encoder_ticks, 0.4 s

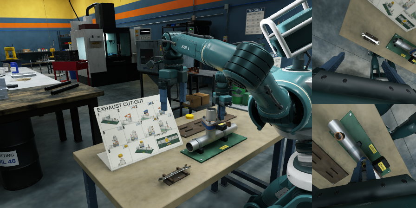R joints 110 28 -102 120 -77 79 37, 343 -59 152, 1 1 -100, -79 62 0, 13. L joints -5 121 26 106 126 -99 27, 352 370 335, 0 0 -100, 0 -100 0, 110. Torso joints 376. Base. Camera -58 1002 554, 59 -76 -28, -80 -60 -4
3295,2364,885,3415,1177,2944,2473,13,1996,3427,2342,3250,3479,927,2355,110,376,0,0,2048

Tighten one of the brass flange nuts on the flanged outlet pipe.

3298,2363,882,3415,1179,2941,2523,6,1995,3428,2342,3250,3479,927,2355,110,376,0,0,2048
